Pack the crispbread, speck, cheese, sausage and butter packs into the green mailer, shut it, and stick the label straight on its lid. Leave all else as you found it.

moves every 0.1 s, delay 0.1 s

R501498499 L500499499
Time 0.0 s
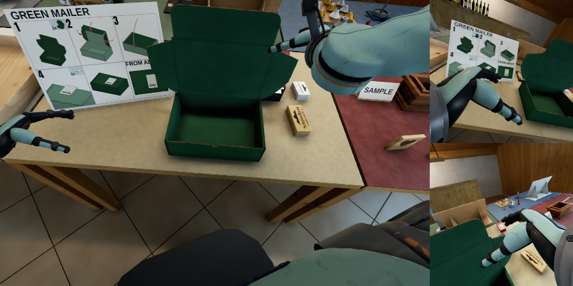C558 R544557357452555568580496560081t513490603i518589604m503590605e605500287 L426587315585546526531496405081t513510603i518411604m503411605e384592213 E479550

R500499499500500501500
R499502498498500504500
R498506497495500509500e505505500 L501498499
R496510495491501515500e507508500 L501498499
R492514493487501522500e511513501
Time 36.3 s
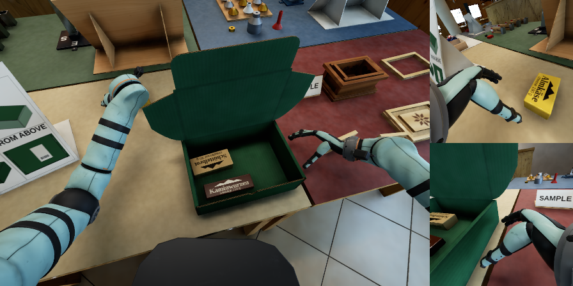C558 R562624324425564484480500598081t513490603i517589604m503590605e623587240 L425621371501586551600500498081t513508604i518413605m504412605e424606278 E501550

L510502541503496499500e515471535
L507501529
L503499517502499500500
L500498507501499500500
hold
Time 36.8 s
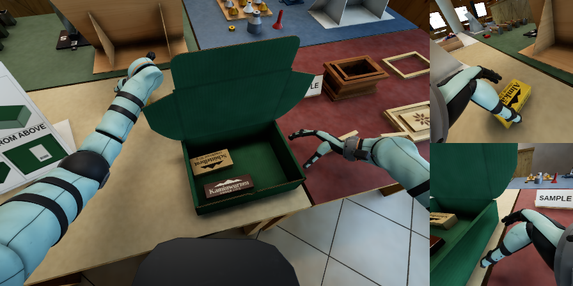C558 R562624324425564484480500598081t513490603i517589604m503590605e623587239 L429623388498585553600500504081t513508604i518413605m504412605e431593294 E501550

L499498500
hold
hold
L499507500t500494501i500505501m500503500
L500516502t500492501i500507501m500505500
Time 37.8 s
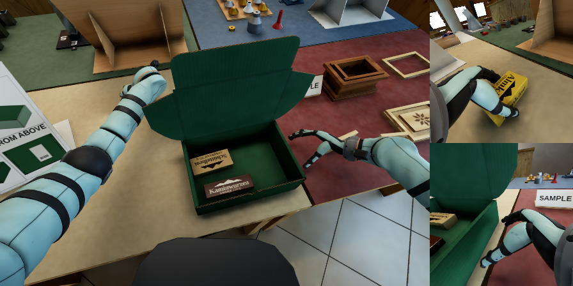C558 R562624324425564484480500598081t513490603i517589604m503590605e623587239 L429632390498585553600500503065t513498605i518422606m504421605e433592295 E501550

Lm500505500
Lt500501500m500505500
Lm500505500
Lm500505500
Lt500499500m499500500
Lt500489500i500506501m500503500
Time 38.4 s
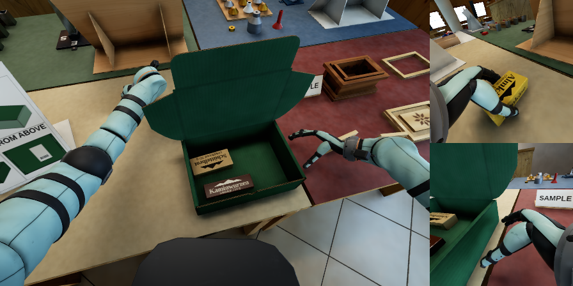C558 R562624324425564484480500598081t513490603i517589604m503590605e623587239 L429632390498585553600500503062t513498605i518420606m504428605e433592295 E501550

Lt501479499i500512501m500505499
Lt501474497i500516500m500508498
Lt500480497i499515500m500509498
Lt501479496i499517499m500513498
L499498499i499518499
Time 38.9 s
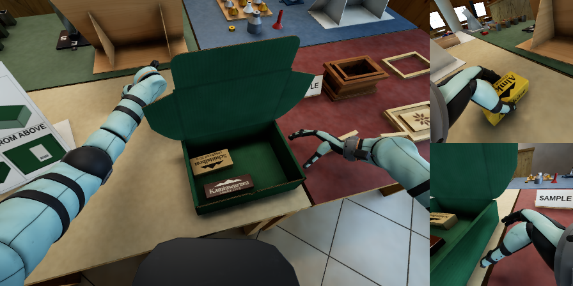C558 R562624324425564484480500598081t513490603i517589604m503590605e623587239 L429632390498585553600500503050t513489605i517425606m503429605e433592295 E501550

L499492498t501479496
L499486494t501478496i500516499
L496482481500501500500
L493481466499502500500t501476495i500514498m501513497e483524474
L490484454499502501500e482528466
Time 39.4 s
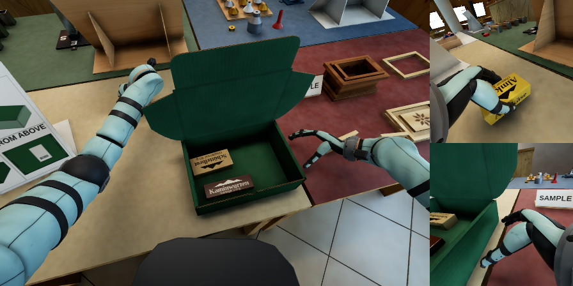C558 R562624324425564484480500598081t513490603i517589604m503590605e623587239 L428626384499585553600500502048t513490604i517428606m503431605e431595292 E501550

L489487448499502501500e486529462
L489489447498502501500e490527461
L489490447498502501500e493523461
L490490448498502501500e495520461
L492490447498502500500e498518461
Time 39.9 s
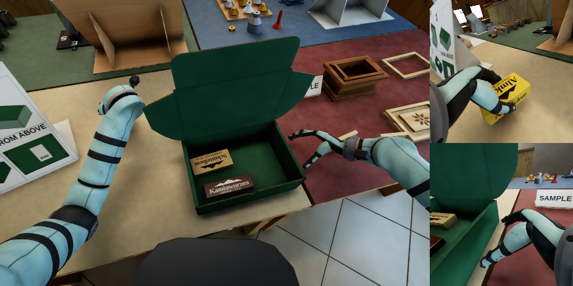C558 R562624324425564484479500598081t513490603i517589604m503590605e623587239 L422620354501586551600501497047t512490604i517429605m504431605e423613266 E501550

L496489446499501500500e503516461
L503489446500501500500e511515460
L512490448501501500500e520514461
L521490451502501499500e526512462
L530490457504500498500t503475495m500512498e527508466
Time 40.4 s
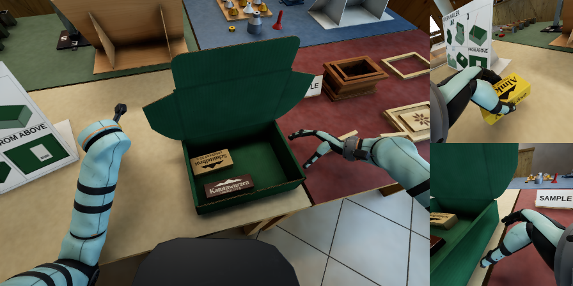C558 R562624324425564484480500598081t513490603i517589604m503590605e623587240 L425615328502585552600501494047t512490604i517429605m504431605e427620248 E501550

L537491462505499498500e525505470
L543492468506500497500e523503475
L546493473506502497500
L548493477504506498500e524500481
L549492480503510499500e520500486
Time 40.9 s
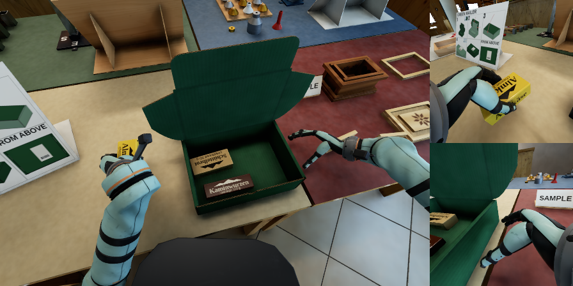C558 R562625325425564484480500598081t513490603i517589604m503590605e623587240 L447611311507579561600498492047t513490605i517429605m503431605e439622232 E501550

L549492485502515499500e511500494
L546492490500519500500e505500503
L541493495498521501500
L535493498498522502500
L532494500498522502500
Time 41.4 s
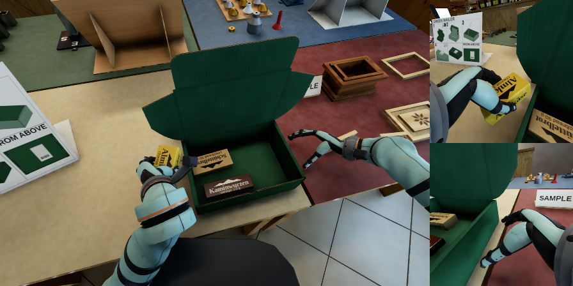C558 R562625325425564484480500598081t513490603i517589604m503590605e623587240 L472607305524579556592499461047t513490605i517429605m503431605e445622230 E501550

L529494502497522502500
L528494503497522502500e502500520
L528495504497521502500e501499522
L529496505498521502500e501498524
L530496506498522502500e500497526
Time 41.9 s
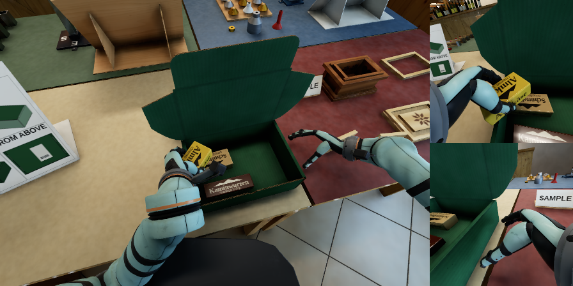C558 R562624325425564484480500598081t513490603i517589604m503590605e623587240 L490605307541583537567500426047t513490605i517429605m503431605e446622242 E501550

L530497508498522502500e500496528
L531497509499521501500e499494529
L533499511499521501500e497493531
L535501513499522500500e495491534
L536502515500522499500e487486544
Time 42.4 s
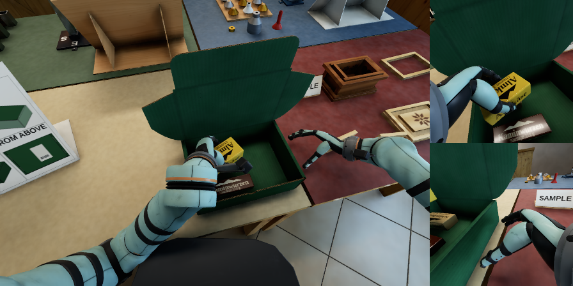C558 R562624325425564484480500598081t513490603i517589604m503590605e623587240 L507606311548586519537500407047t514490605i517429605m503431605e446619254 E501550

L537503517501522499500e478476559
L537506519501522499500e475466564
L535510519500520498500e483467551
L527517515500516498500e492481526
L519524510500512499500e497494507
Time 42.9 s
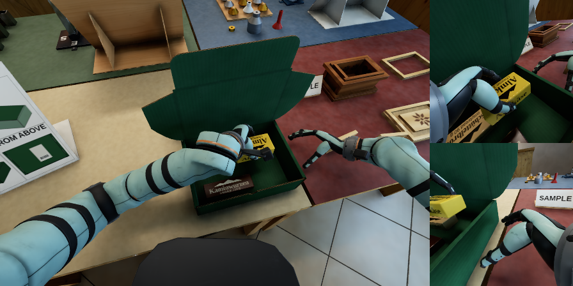C558 R562624324425564484480500598081t513490603i517589604m503590605e623587239 L528612320552585498497500400047t514490605i517429605m503431605e437605282 E501550

L510523504500507499500e497500500
L502516501t500475495
L499508500
hold
hold
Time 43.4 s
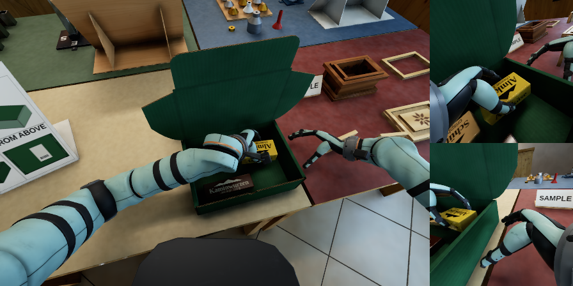C558 R562624324425564484480500598081t513490603i517589604m503590605e623587240 L531620322553585495491500400047t513490605i517429605m503431605e436605282 E501550

hold
R495499499 L499502500500498500500
R490499499 L499507500500496501500
R486499497 L499513501500493502500
R484498496 L499518501500491503500
R483498495 L496516500500492502500
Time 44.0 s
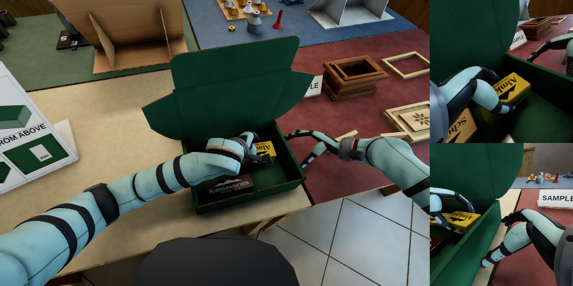C558 R559625324425564484480500598081t513490603i517589604m503590605e623588240 L531624323551586498497500400047t512490605i517429605m503431605e438607280 E501550

R482498495 L490510498501495501500
R476498493 L479504495501498501500e484503494
R469498491 L470499492e474502494
R464498490i501500500e491512504 L464498490e468501491
R460498489 L461498490e464500488
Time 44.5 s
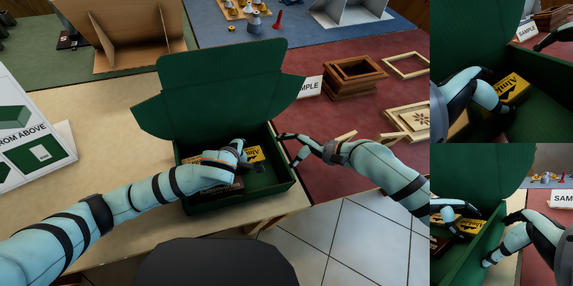C558 R547625321425564484480500598081t512489603i517589604m503590605e621589242 L523630321549587503505500400047t512490605i517429605m503431605e432610275 E501550

R459498489t501500500 L460498489e462497487
R460498489 L460499489e461495486
R460498489 L459499489e461493485
R459498489 L459498489t503475495e460490485
R459498489 L459498490
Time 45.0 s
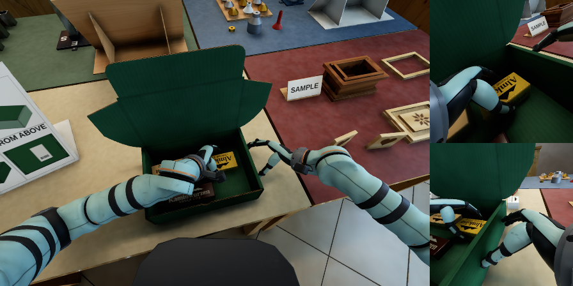C558 R525625316425564484480500598081t513489603i518589604m503590605e612600244 L501630316549587503505500400047t512490605i517429605m503431605e412609267 E501550

R459499488501501500500 L459498490
R460499488 L460499489
R460498488500500500500t501501500i500500499 L460499489
R460498489 L460498489500501500500e462470482
R460499489i500499500 L460498489e463465482
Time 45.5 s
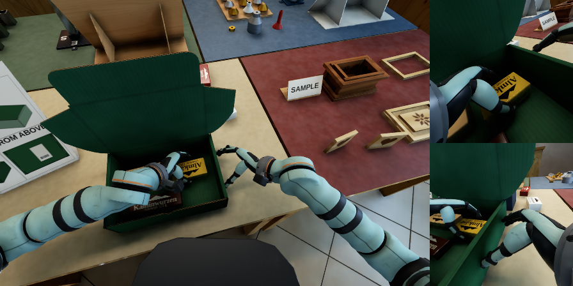C558 R501625310425564485480500598081t513490603i518589604m503590605e591615245 L477630310549587503505500400047t513490605i517429605m503431605e386596254 E501550

R460499489i500497501 L460498490
R461498489i500495502 L461499490
R463499489i500494502 L463500490
R467499490t500499500i500493502e471506500 L466501490
R476498493500501500500i500493502e483502504 L476501493
